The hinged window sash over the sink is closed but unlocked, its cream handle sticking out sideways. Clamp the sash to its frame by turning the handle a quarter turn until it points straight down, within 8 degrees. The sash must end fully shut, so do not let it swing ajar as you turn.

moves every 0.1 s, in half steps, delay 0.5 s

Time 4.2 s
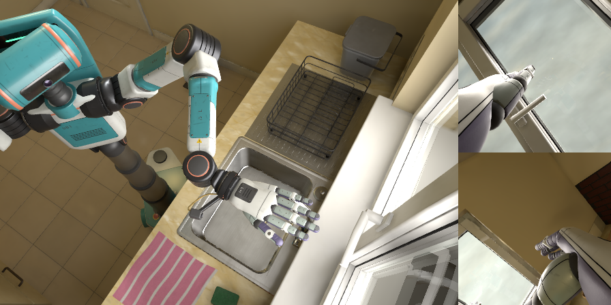C564 R346633296599510496496501400093t515490622i521603619m504605623r487605619l472601598e256698319 L513679287563567461442574535026t556396574i527360593m505350597r482358592l460380581e465659398

L503498503
R499498503 L514502492
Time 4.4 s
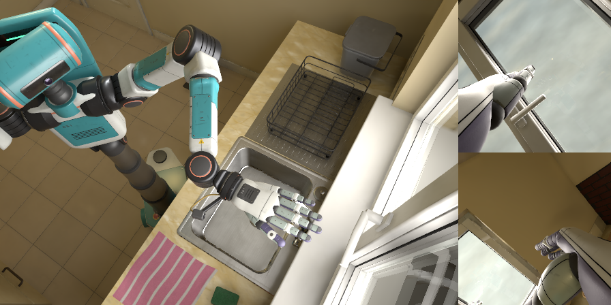C564 R346633298599510496496500400093t515490622i521603619m504605623r487605619l472601598e256698319 L514679288563567461443574535026t556396574i527360593m505350597r482358592l460380581e465659398

L531510481
L547514472
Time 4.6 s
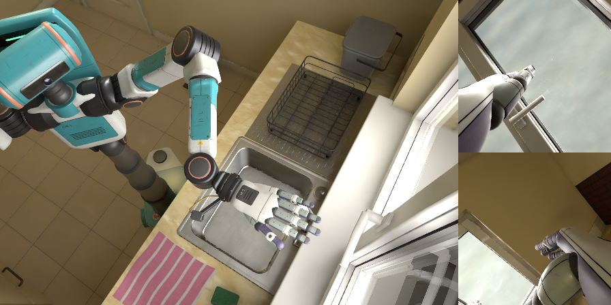C564 R346633297599510496495500400093t515490622i521603619m504605623r487605619l472601598e256698319 L513679286563567461443574535026t556396574i527360593m505350597r482358592l460380581e465659397

L556516468
L555516466
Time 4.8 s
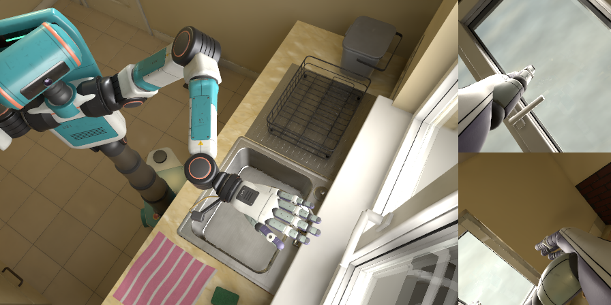C564 R346633297599510495495500400093t515490622i521603619m504605623r487605619l472601598e256698319 L513679286563567460443574535026t556396574i527360593m505350597r482358592l460380581e465659397

L553518467
L549522471
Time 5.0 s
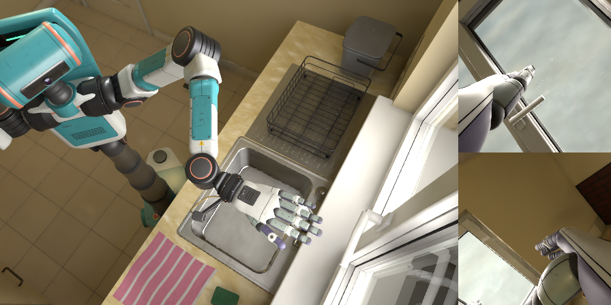C564 R346633297599510495495500400093t515490622i521603619m504605623r487605619l472601598e256698319 L515679286563567461443574535026t556396574i527360593m505350597r482358592l460380581e465660396

L540528477
L523532488
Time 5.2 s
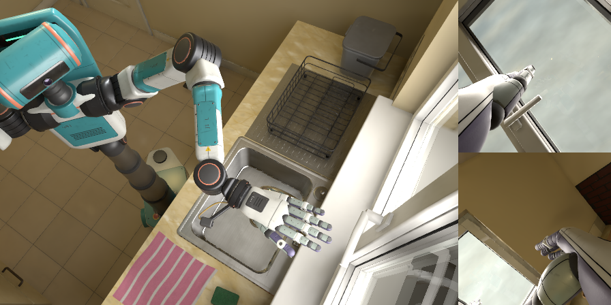C564 R346633297599510495495500400093t515490622i521603619m504605623r487605619l472601598e256698319 L520681282563567461443574535026t556396574i527360593m505350597r482358592l460380581e465661392

L510534498501500497500
L507538506512500493500
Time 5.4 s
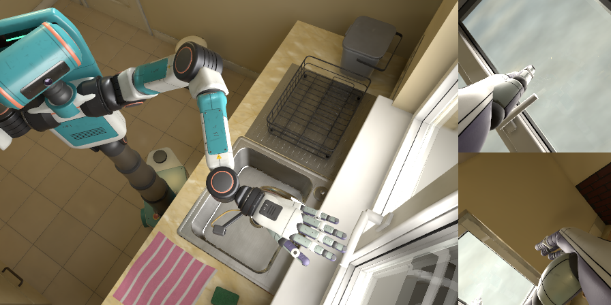C564 R346633297599510495495500400093t515490622i521603619m504605623r487605619l472601598e256698319 L526683278563567461443574536026t556396574i527360593m505350597r482358592l460380581e465664387

L510544513522500486500l500502502
L516556517528500484500i499502502l500502502
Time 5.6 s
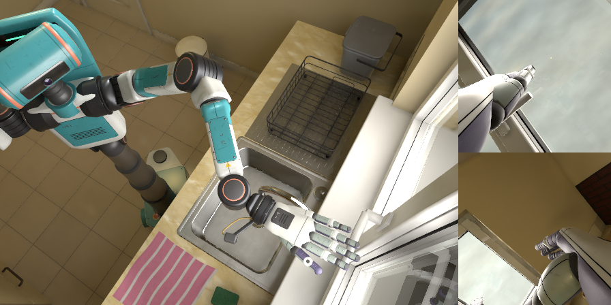C564 R346633297599510495495500400093t515490622i521603619m504605623r487605619l472601598e256698319 L532686275563567461443574536026t556396574i527360593m505350597r482358592l460380581e465667382

L522566521531500485500i498502503r500501501l501502502
L530574525533498486500m502505507
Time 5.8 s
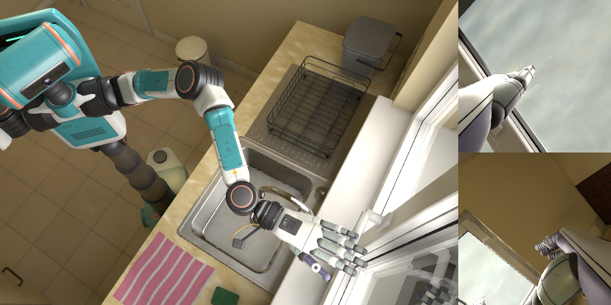C564 R346633297599510495495500400093t515490622i521603619m504605623r487605619l472601598e256698319 L535690273563567461443574535026t556396574i527360593m505350597r482358592l460380581e466669380

L536578529535498490500i496502503m504510514r502505506l501501502e516522506
L537578532536498492500i495502502m504513518r503505508
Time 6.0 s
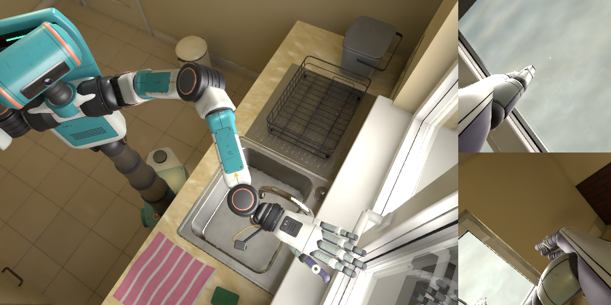C564 R346633297599510496495500400093t515490622i521603619m504605623r487605619l472601598e256698319 L535693274565567463445575538027t556396574i527359591m505350597r482357591l460378579e466670379

L541574537537498489500i495503503m505515521r504507511l501502503
R512500497 L544566543537498489500i496502502m506515521r504510514l502505506
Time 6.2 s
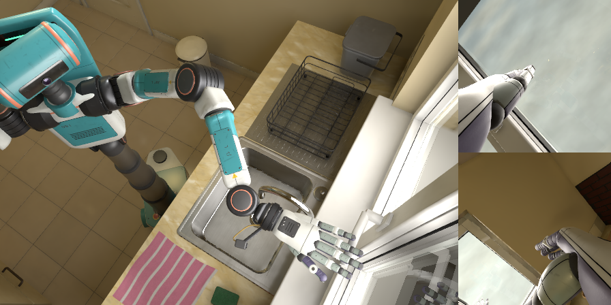C564 R345633298599510496495500400093t515490622i521603619m504605623r487605619l472601598e256698319 L536695276570564469452575545030t556396574i530357589m503345590r481355588l459378579e467670379

L545562546537496491500i496500499m506517524r505512516
R513498501 L549560549538494493500i496499499m507519524r505513516l502505506
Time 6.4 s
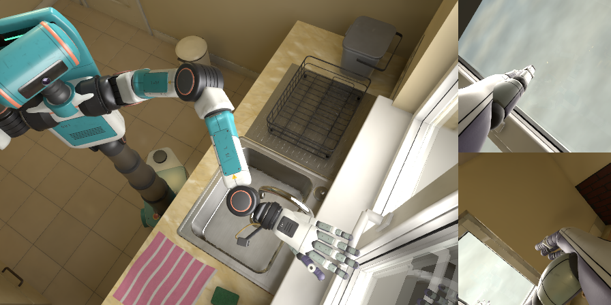C564 R344633298599510496495500400093t515490622i521603619m504605623r487605619l472601598e256698319 L537697278576560476458574553032t556396574i530359591m501341582r480352584l460378578e467670380

L552556557536494494500i495499498m507520525r506513516l502503504
L556554561536494492500m508522526r506514516l502504505
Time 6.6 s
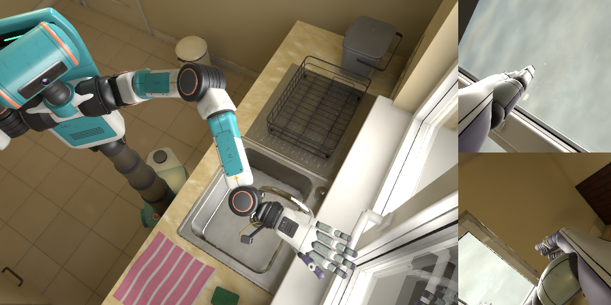C564 R344633297599510496495500400093t515490622i521603619m504605623r487605619l472601598e256698319 L539701281580557482463570561031t556396574i529360592m501340581r480352582l459377577e468672381

L559550564536492492500i494497496m508521525
L560542566534490493500m508523526r505514516l501504505
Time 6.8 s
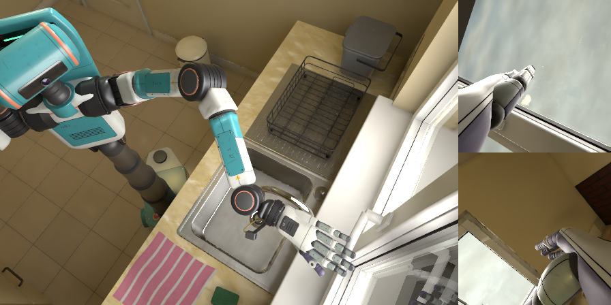C564 R344633297599510495495500400093t515490622i521603619m504605623r487605619l472601598e256698319 L541703284585552489469566569030t556396574i528362595m501341583r480352582l459378578e469672382

L561536570534490493500i493494494m508524526r505515516
L563532573532488493500i492493493r505515517l501504505
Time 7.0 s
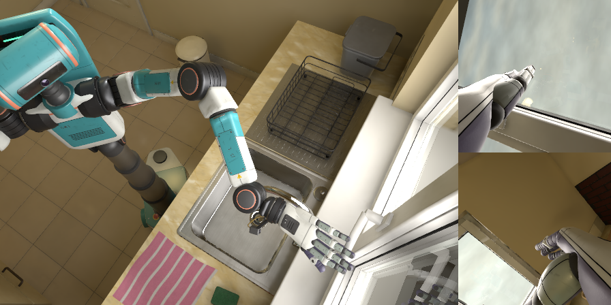C564 R344633297599510496496500400093t515490622i521603619m504605623r487605619l472601598e256698319 L543705287589546495474559576029t556396574i528364596m501341583r480353585l460379579e469671383

L566528575530488494500i492492492m508525527
L565522573526486494500i491492491m508527527r505516517e510506518
